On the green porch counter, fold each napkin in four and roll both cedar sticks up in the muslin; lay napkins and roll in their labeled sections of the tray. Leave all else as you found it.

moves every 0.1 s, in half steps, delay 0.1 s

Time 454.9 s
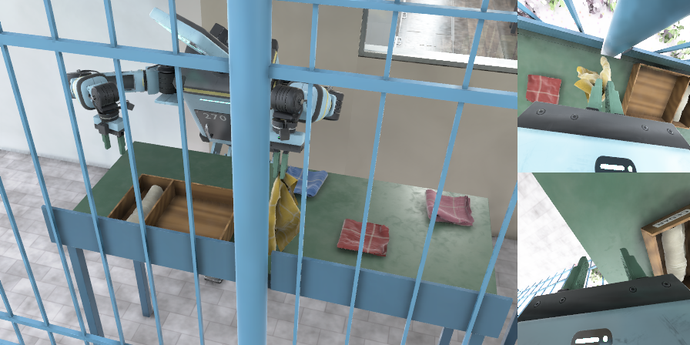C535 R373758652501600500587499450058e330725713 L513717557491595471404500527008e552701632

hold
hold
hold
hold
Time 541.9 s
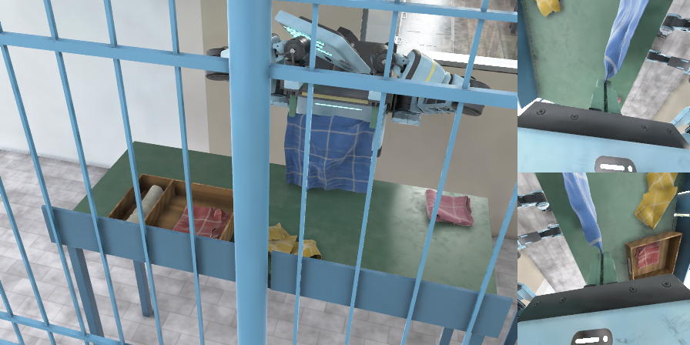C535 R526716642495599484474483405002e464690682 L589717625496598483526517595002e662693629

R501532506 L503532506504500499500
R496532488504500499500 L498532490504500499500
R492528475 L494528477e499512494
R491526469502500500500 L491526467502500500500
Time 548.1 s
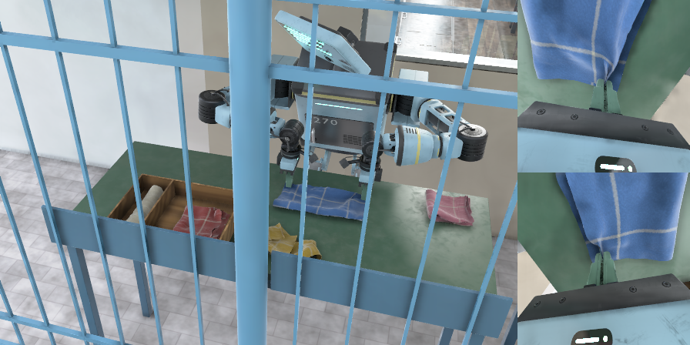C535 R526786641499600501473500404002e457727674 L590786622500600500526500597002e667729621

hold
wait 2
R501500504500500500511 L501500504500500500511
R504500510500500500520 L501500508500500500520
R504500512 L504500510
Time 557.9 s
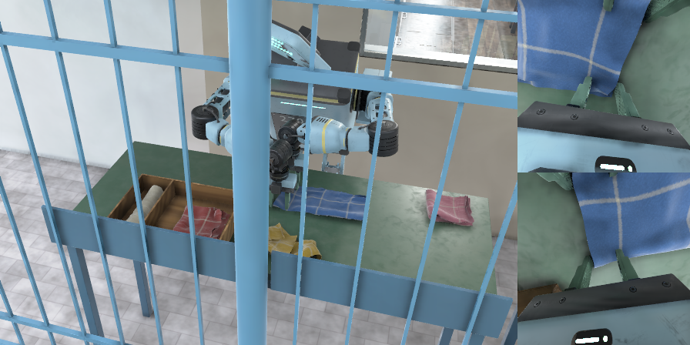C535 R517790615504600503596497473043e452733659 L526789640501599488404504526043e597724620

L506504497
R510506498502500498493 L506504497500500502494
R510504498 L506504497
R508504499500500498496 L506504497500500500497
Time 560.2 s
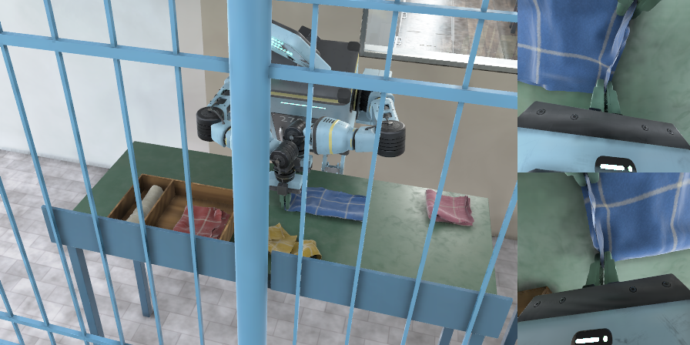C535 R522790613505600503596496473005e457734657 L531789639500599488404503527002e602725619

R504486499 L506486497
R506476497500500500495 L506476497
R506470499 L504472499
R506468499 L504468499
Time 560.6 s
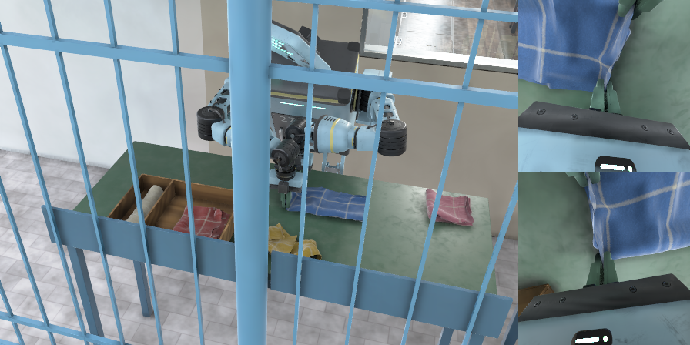C535 R523787613505600503596496473003e457733657 L532786638501599489404504527002e603723619

R504466497 L506466497
R504468497 L506468497
R506470499 L506470499
R506474499 L504474499
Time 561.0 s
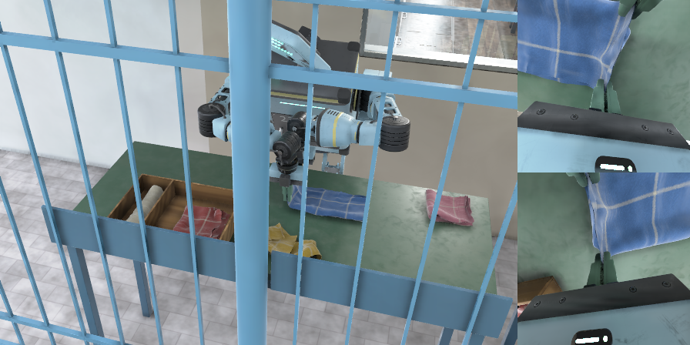C535 R524780613505600503596496473003e458729656 L533780638500599489404504527002e605720620

R504478497 L504478499
R502488498 L502488498
R500496500
L500500500
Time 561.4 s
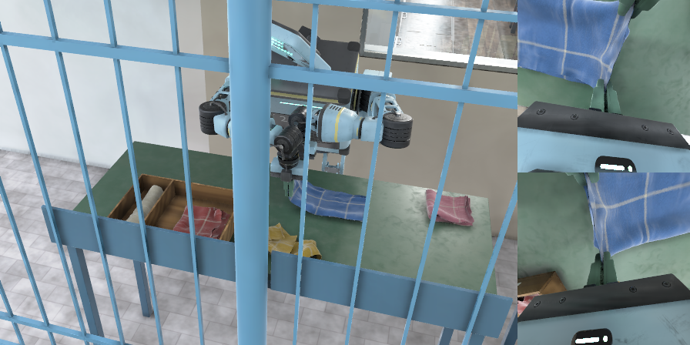C535 R525775613505600503596496473003e460727656 L533775638500599489404504527002e606717620

hold
hold
hold
R510484496500502502500 L508484497
R521466493500504502500 L513468494502502502500
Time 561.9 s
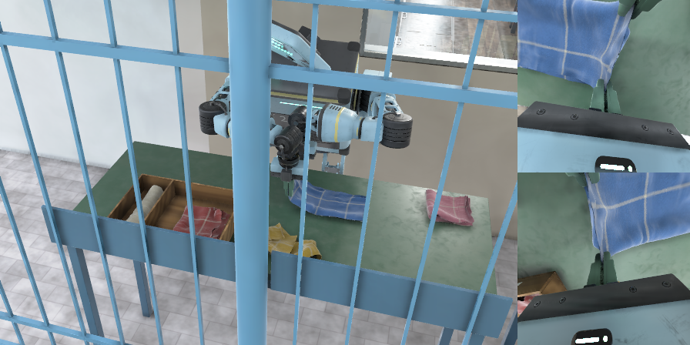C535 R525775613504600503596497473003e460727656 L534775638501599489404504527002e606717620

R527456490500504502500e536470494 L519456493503504504500e528476508
R525454490501504504500e534464497 L519454493503506504500
R521448491501506504500 L521448491500506502500
R517442493500508502500 L521444491500506502500
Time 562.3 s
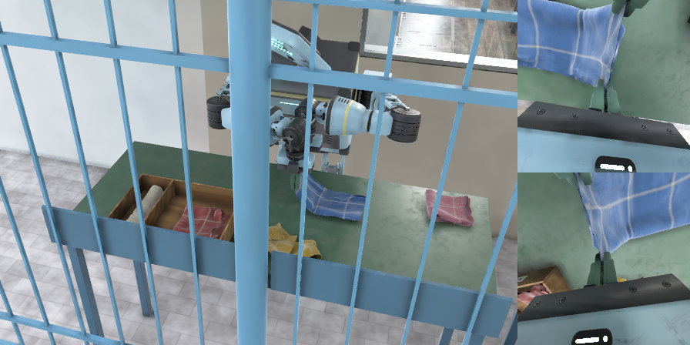C535 R530765611502600504595499470003e466721655 L537765636498599490405501530002e612713621

R512438496500512502500 L522442488500512502500
R506436497498518502500 L522440488498518500500
R502436498496524501500 L522440486496524501500
R498438500496528501500 L518442487496530501500
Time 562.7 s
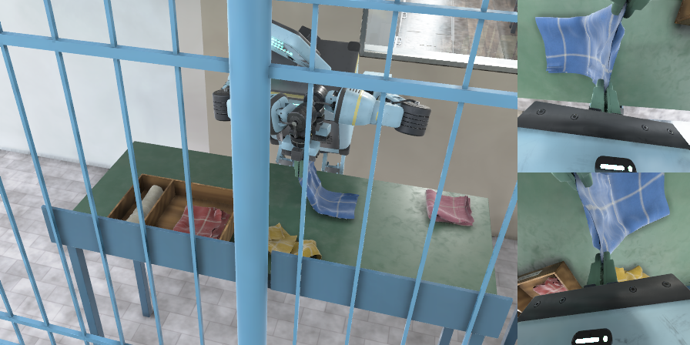C535 R532752610501600503591500460003e472714655 L542752634496599489408500540002e618709623

R496442501496528501500e502462512 L516448487496530499500
R494446501496528499500e498462512 L516450487494526499500
R490450504496526499500 L515456490494524501500
R490458504498522500500 L511462490496522501500
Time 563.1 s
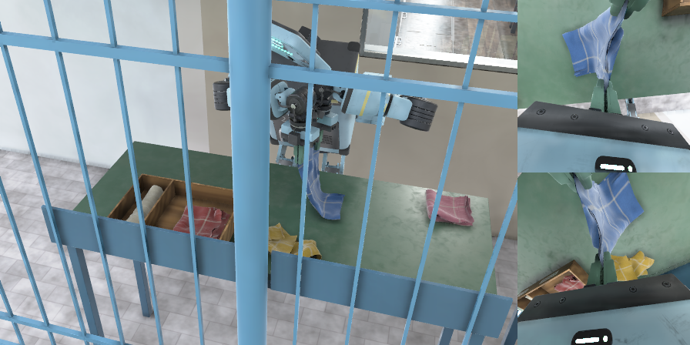C535 R531740610502600499581498441003e472706657 L546741631493599487419502558002e623705625

R494474501500512500500 L505478493
R498492500500504500500
L500500500
hold
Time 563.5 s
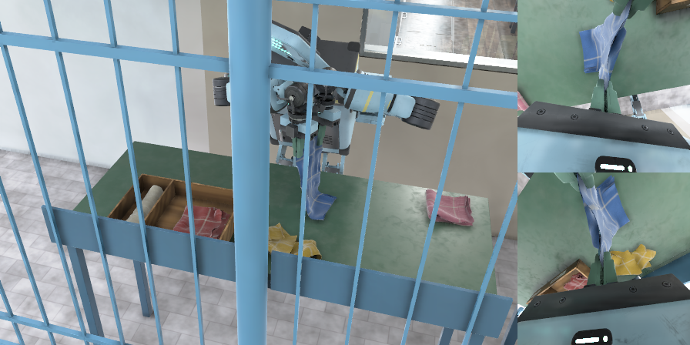C535 R530735610502600498576498435003e472703658 L547737630492599487423502564002e625704626

L500500500500502500500
hold
hold
R492488501498510498500 L499490496498510498500e501490504
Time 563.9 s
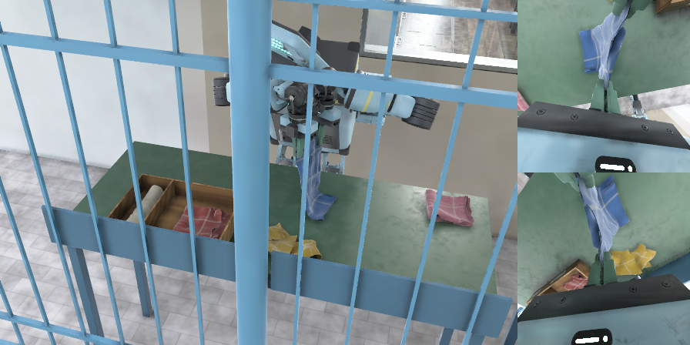C535 R530735610502600498576498435003e472703658 L547737630492599487424503565002e625704626

R486476502496520499500 L496480490496518499500
R483470505493524497500 L494474487494524499500
R481470505493524497500 L494474485493526497500
R478468503495528497500 L493472483493528497500
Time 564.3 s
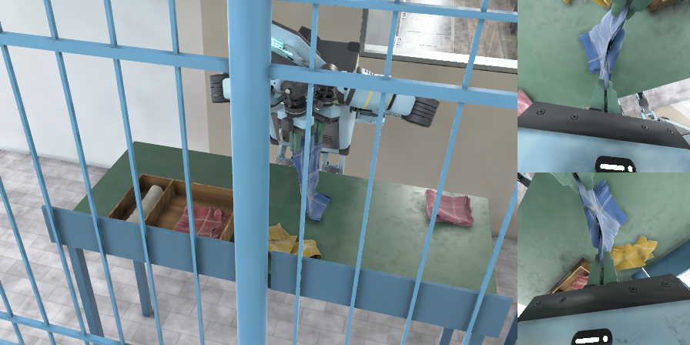C535 R527730611503600494566494426003e469701660 L547733628491598485434506575002e624703627

R476466504495530497500 L491470481493528497500
R476466504493532497500 L491468479493532497500
R473464506491534497500e477472520 L488466478491534497500e493478507
R471462507491534497500 L486464476491534497500e496468513
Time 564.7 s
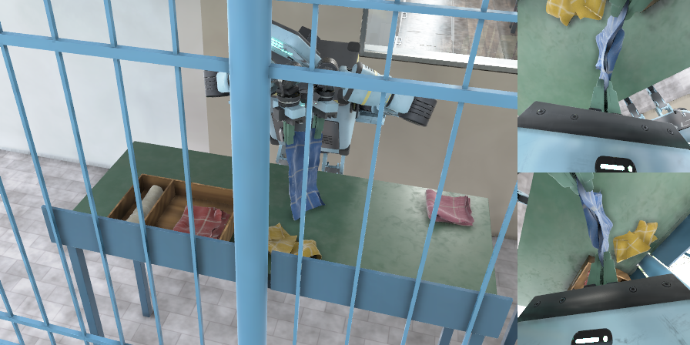C535 R522723612503599489547489413003e465697662 L545726624490598482453511587002e622701627

R471462507491536497500 L486462474491536497500e491474509
R468466505491536495500 L483462470489536496500
R468468501489536494500 L481464469487536494500
R467468499489534494500 L475464470487534494500
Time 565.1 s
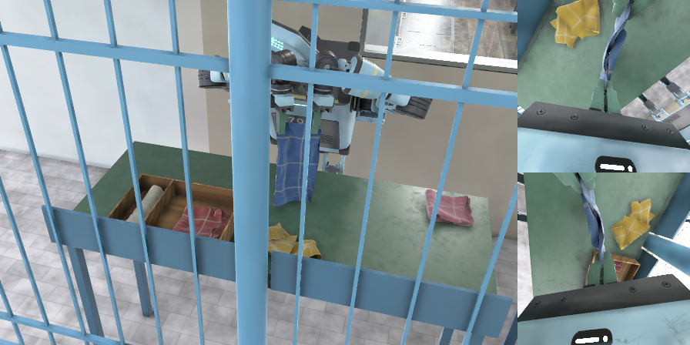C535 R515715613502598481522481404003e459692667 L541718618487597479477518596002e619696629

R468468501489532494500 L471464470487534494500
R470470501489532494500 L471466470489532494500
R471474498489530494500 L469470472489530496500
R473478498491526495500 L470474474489526496500
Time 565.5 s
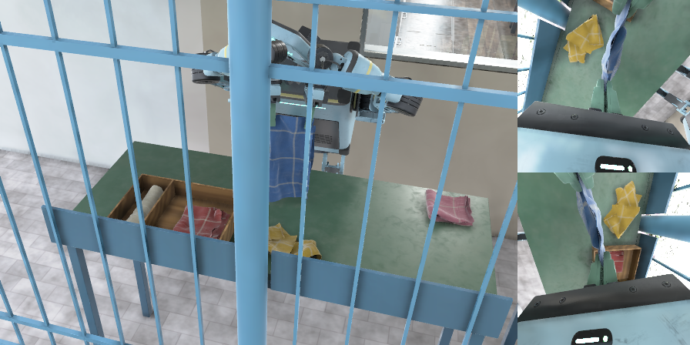C535 R509709613501596473497473404003e454689671 L535710612486596474502526596002e612693629

R473478498491524495500 L470474474489524496500
R476480500491524495500 L470476476491524495500
R478484499491522497500e488486516 L472480478491522497500
R488490498496512499500 L484488486496512499500
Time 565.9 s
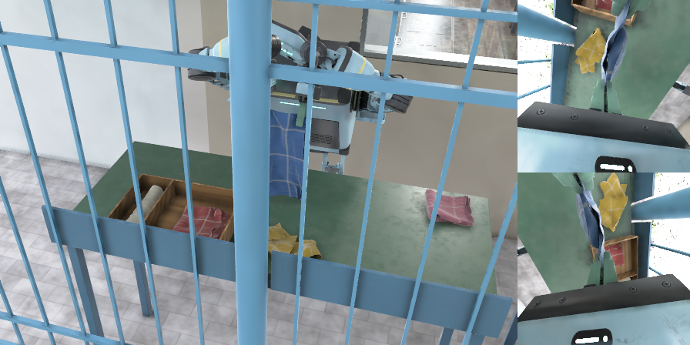C535 R503704612499594466479467408003e450687674 L529705606484594470521532592002e605691630

hold
hold
hold
L500500500
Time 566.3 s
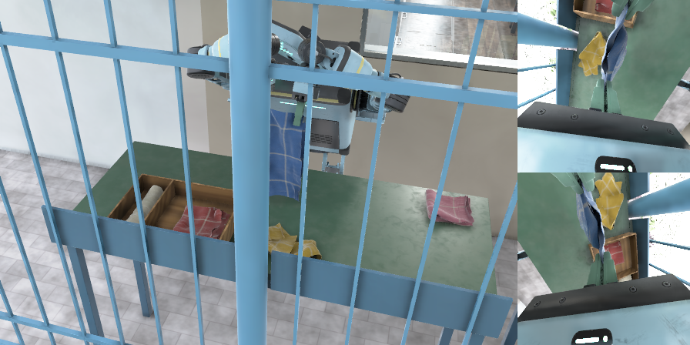C535 R502703612498594465476466409003e449686675 L528704605483594470524534591002e603691630

B500499500
L500500500500502500500 B501496500
B503491500
B504486500
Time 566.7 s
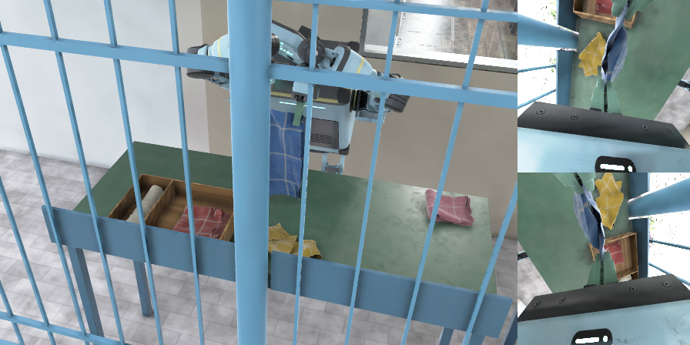C535 R502703612498594465476466409003e449686676 L527704605483594470525534591002e602691630

B505481500
B506476500
B507473500
B508470500
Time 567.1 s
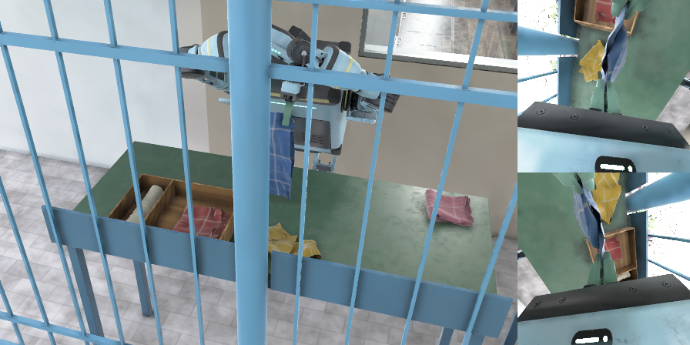C535 R492703612498594465476466409003e441686676 L518704605483594470525534591002e594691630

B509467500
B510465500
B510464499
B510463499
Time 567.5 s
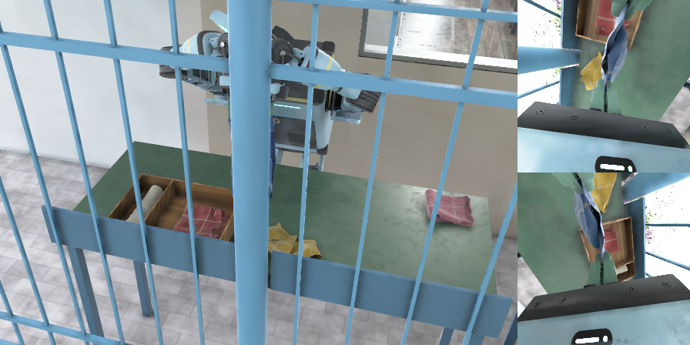C535 R477703612498594465476466409003e426686676 L502704605483594470525534591002e580691630

B510463500
B510464500
B509465500
B509467500
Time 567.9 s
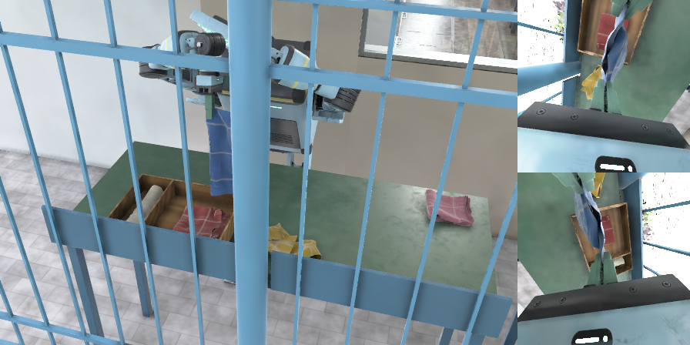C535 R460703612498594465476466409003e410686676 L486704605483594470525534591002e563691630

B508470500
B507473500
R502500500 B506477500
B505482500
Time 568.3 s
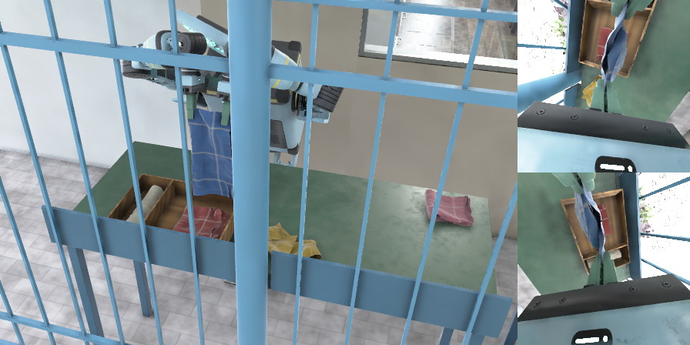C535 R447703613498594465476466409003e396686676 L472704605483594470525534591002e549691630

B504486500
B503491500
hold
hold
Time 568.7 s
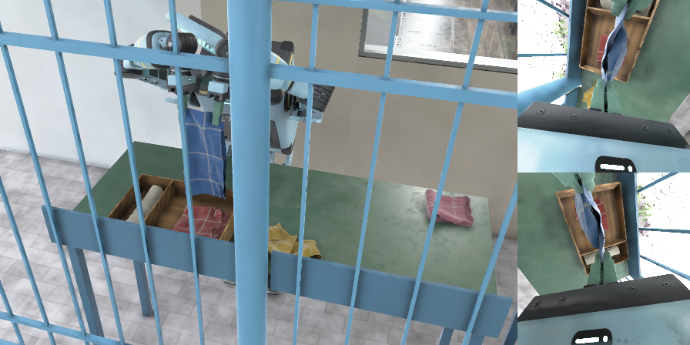C535 R441703612498594465476466409003e389686676 L467704605483594470525534591002e543691630

hold
hold
hold
hold
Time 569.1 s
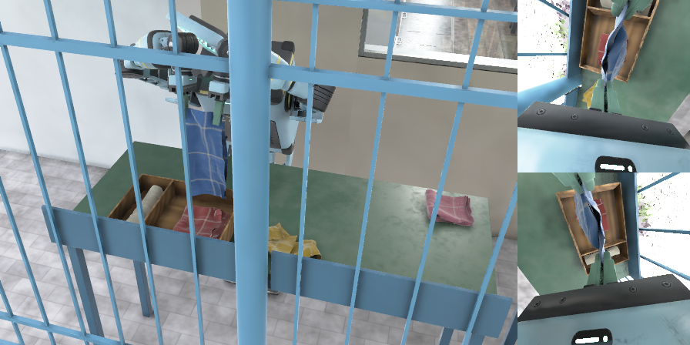C535 R442703612498594465476466409003e389686676 L467704605483594470525534591002e543691630

hold
hold
hold
hold
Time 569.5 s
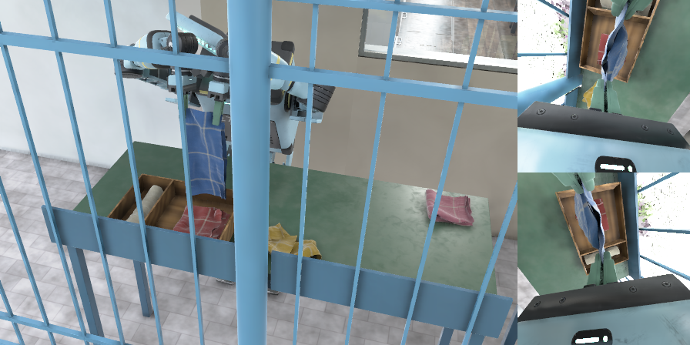C535 R442703612498594465476466409003e389686676 L467704605483594470525534591002e543691630

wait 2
R503514504502500500500 L501512506
R504526510 L504524510502500500500
R501532508504500497500 L504530510504500497500
R501530504 L501530506504500497500
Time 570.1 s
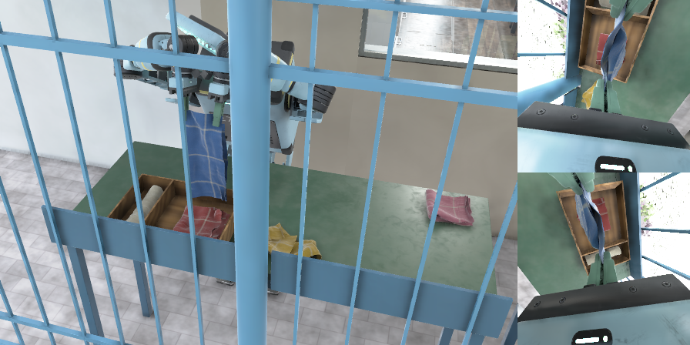C535 R442706613498594466476467409003e388687676 L467706606483594470525533591002e544692629

R500530500504502497500 L500530502504500499500
R500530498 L500528498
R498528488502500500500 L498528488502500500500
R495528481 L495528481
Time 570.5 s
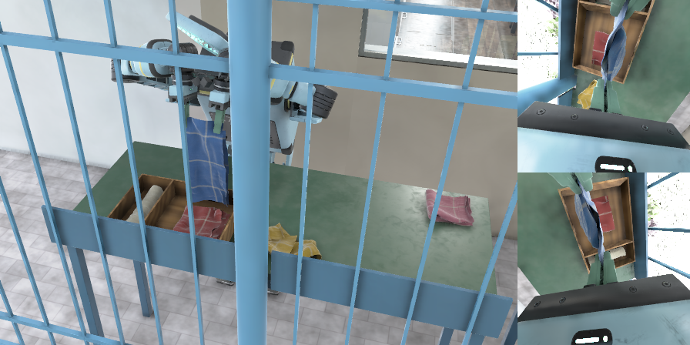C535 R442713614499595468474469408003e386691675 L468713607484595473525531592002e545696627

R492528475502500500500 L492530475502500500500
R492530473 L492530473
R492530473502500500500 L492528473502500500500
R492530473e503512491 L492530473
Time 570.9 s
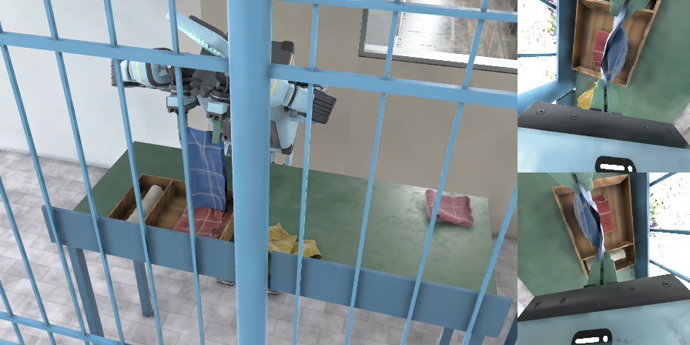C535 R441719609500595470475471408003e386694672 L466719602484595474525529592002e544699626

R492530473e503512491 L492530473
R491530471e502516490 L491532471
R491532469e504514489 L491532469
R491534467502500500500 L491532467502500500500
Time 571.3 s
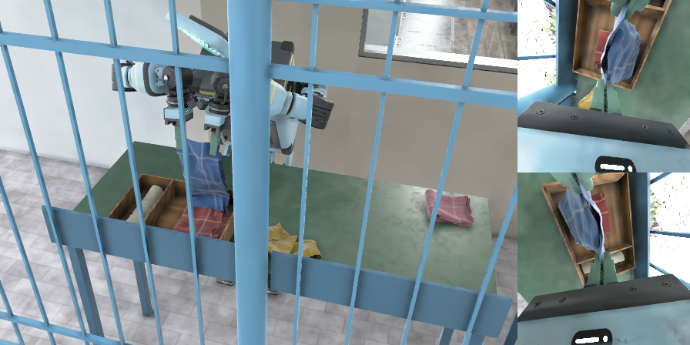C535 R439725603500595470475471408003e386698670 L464725596485595475525529592002e542703624

R491534467 L491534467
R490532465 L490534465
R488532463 L490534463e490510498
R488532461 L488532461
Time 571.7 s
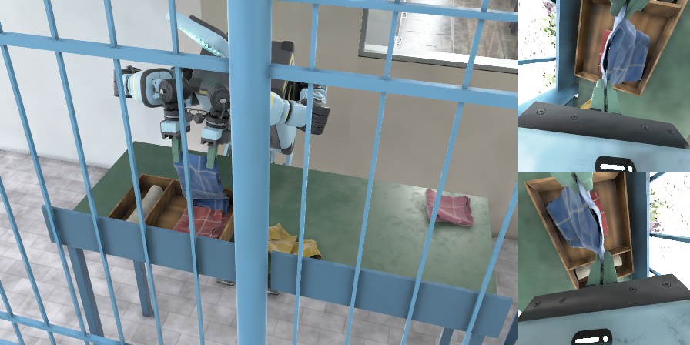C535 R437733595500596471475472407003e388701667 L463733588485596476525527593002e540707623

R487534457 L488530459
R487532455 L489532455
R489532457 L489532455
R488530459 L490532459
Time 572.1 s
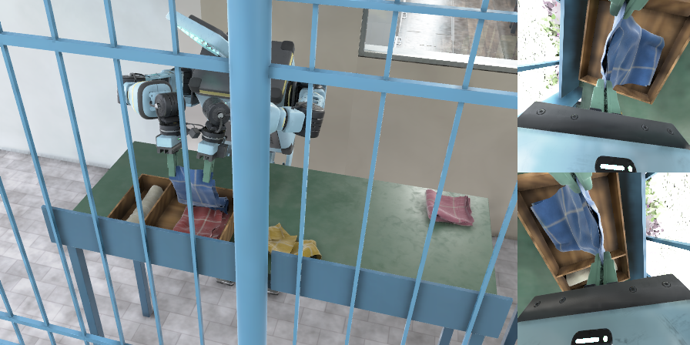C535 R434740586500596472475473407003e392706664 L460740579485596476525527593002e535710623

R491532467 L489532467
R492532473 L492532473
R495534481500500500500 L493534483
R496536486 L496538488502500498500
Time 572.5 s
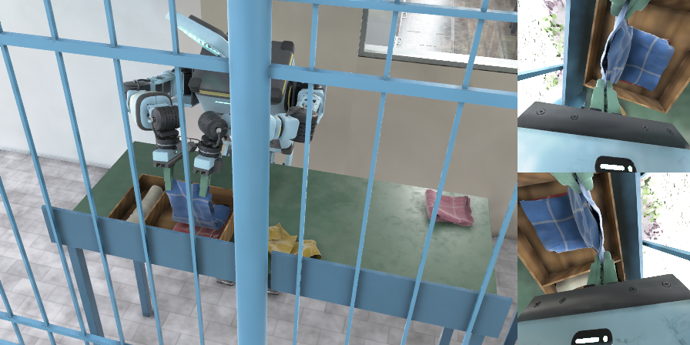C535 R432747579500596471475472407003e395710661 L458747572485596476525528593002e531714622

R499540494504500499500 L499540494504500497500
R500542500506500497500e499518496 L500542500506500499500
R501538506508500497500e498514498 L503538506506500499500
R502534512508500497500e494514499 L504534512508500497500
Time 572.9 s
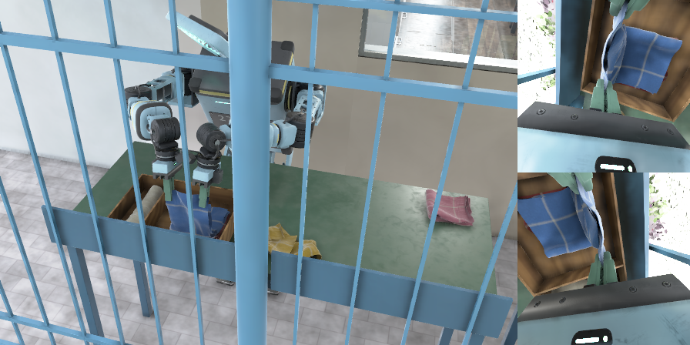C535 R432755577501596474474475407003e396715659 L457755570486597478525525593002e529719622

R505532519508500499500e490514502 L505530519508500497500
R508528525508500499500e486512504 L506526525508500499500
R508528527508500499500e485510506 L508528527508502499500
R508524525506500497500 L508524525508502499500
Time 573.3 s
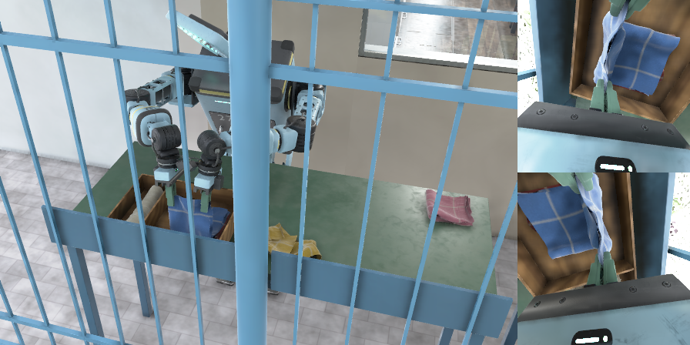C535 R433762581502598479474481405003e394718659 L458762574487598483526519595002e531722621

R506522523506500497500 L508522525506500497500
R506522523508500497500 L508522523506500497500
R508520523 L506522523506500499500e510504496
R507520521506500499500 L505520521506500499500
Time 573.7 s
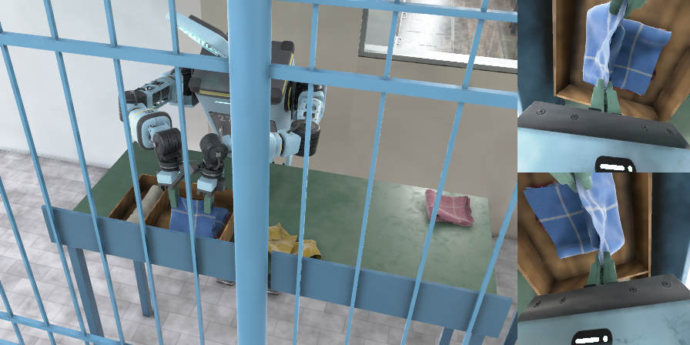C535 R434767586504599484474485405003e391720660 L460767579489599488527515595002e534725620

R502512514 L504510514504500499500
hold
R500500500
hold
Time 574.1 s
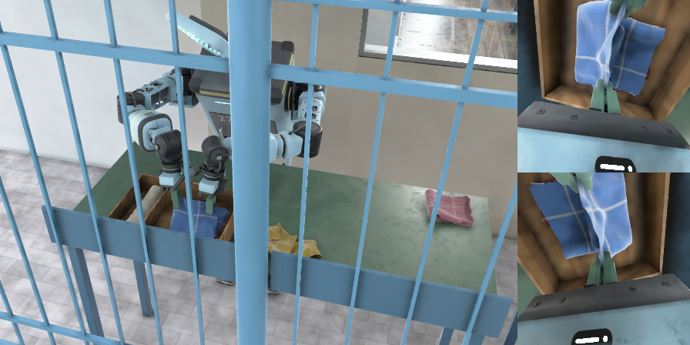C535 R435770589505599486474488404003e389721661 L461770582489599491526512596002e536726620

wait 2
R503506508502500500500 L503506508502500500500
R506512515504500499500 L506512515504500499500
R507518521506500499500 L507518521506500497500
R508520523506502497500 L508520523506500497500
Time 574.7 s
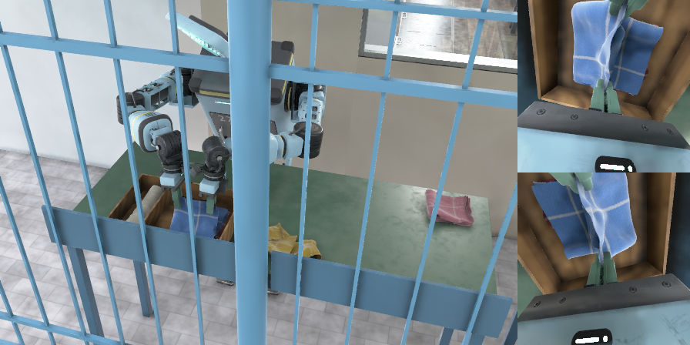C535 R436771591505599488474489404003e389722661 L461771584489599492526511596002e537727620

R508522525508502497500 L508522523508500499500
R510524525508500497500 L510524525508500499500
R510524525508500499500 L510522525508500497500
R508522523508500499500 L508522523508500497500
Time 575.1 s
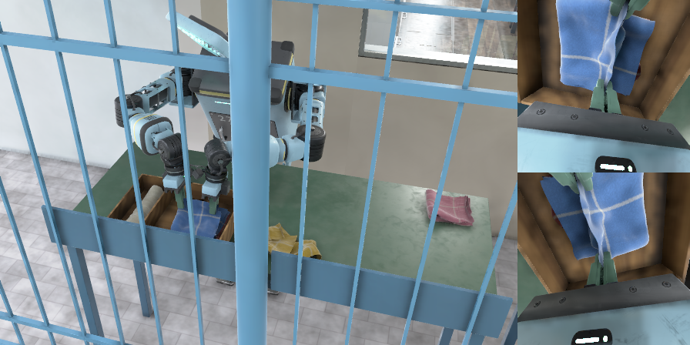C535 R438776596506600493473495404003e387725662 L463776589491600497526505596002e539729619

R507518519508500499500 L505520521508500499500
R506516515506500497500 L505516517506500499500
R504510510 L504508510
hold
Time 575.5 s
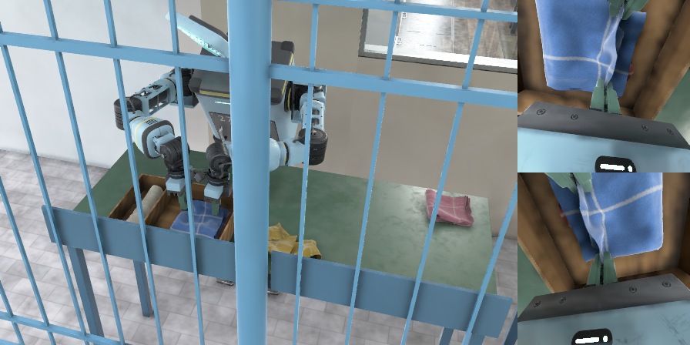C535 R439780600507600498473500404003e386727662 L465780593492600502526500596002e541732619

hold
R500500500
R500500502500500500511 L500500500500500500511
R503500504 L503500504
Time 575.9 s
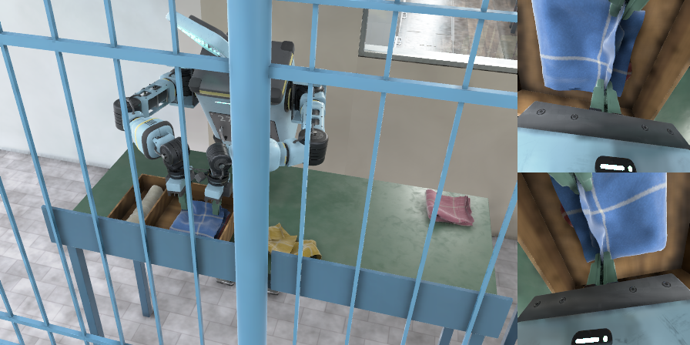C535 R439780601508600498473500404003e386727662 L465780594492600502526500596004e541732619

R503500508500500500517 L504500510500500500512
R504500510 L504500512
R502500510500500500509e493492505 L502500510500500500509
R502500510 L502500510
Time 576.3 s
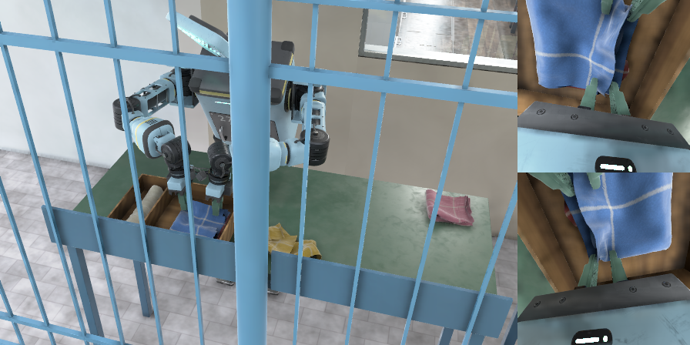C535 R440780602508600498473500404029e385727662 L465780596492600502526500596029e542732619

R504498510500500500510 L504500510500500500509
R504500512 L504500510
R504500512500500500509 L504500510500500500509
R504500510 L504500510
